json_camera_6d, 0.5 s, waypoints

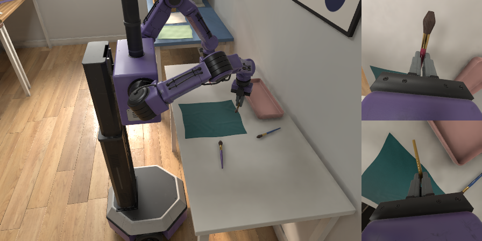R 300 -89 1377, 3 73 68, 92 26 -31, 8. L 157 -254 1571, 1 77 64, 98 -14 15, 11. Base. Camera 893, -1 -77 -64
{"right": {"position": [0.300, -0.089, 1.377], "rotation": [0.402, -0.634, 0.661, 0.915, 0.257, -0.310], "gripper": 0.008}, "left": {"position": [0.157, -0.254, 1.571], "rotation": [-0.200, -0.625, 0.755, 0.980, -0.135, 0.147], "gripper": 0.011}, "base": [0.000, 0.000, 0.000]}

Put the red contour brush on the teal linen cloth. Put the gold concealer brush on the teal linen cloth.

{"right": {"position": [0.271, -0.046, 1.388], "rotation": [-0.106, -0.681, 0.725, 0.994, -0.069, 0.081], "gripper": 0.000}, "left": {"position": [0.157, -0.254, 1.571], "rotation": [-0.200, -0.625, 0.754, 0.980, -0.136, 0.147], "gripper": 0.000}, "base": [0.000, 0.000, 0.000]}
